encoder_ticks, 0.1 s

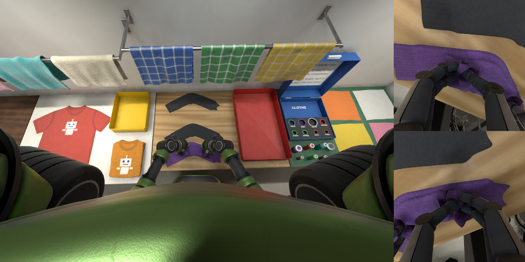R joints -21 -17 86 40 -45 113, 331 -72 29, 1 1 -100, -42 -91 -1, 2, tips 0 -10 145, 12 9 146, -12 9 146. L joints -17 -18 87 39 -44 114, 335 94 28, 1 0 -100, 51 -86 1, 5, tips 0 12 146, 12 -11 146, -12 -11 146. Torso joints 816. Base. Head 0 69. Camera 87 0 1015, 36 0 -93, 0 -100 0
1812,1856,3028,2498,1535,3335,2,0,-10,145,12,9,146,-12,9,146,1859,1845,3036,2494,1546,3347,5,0,12,146,12,-11,146,-12,-11,146,816,0,0,2048,2048,2830

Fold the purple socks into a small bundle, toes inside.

1825,1852,3029,2511,1528,3317,15,0,-18,145,12,17,146,-12,17,146,1875,1838,3039,2508,1537,3326,18,0,20,146,12,-19,146,-12,-19,146,816,0,0,2048,2050,2828
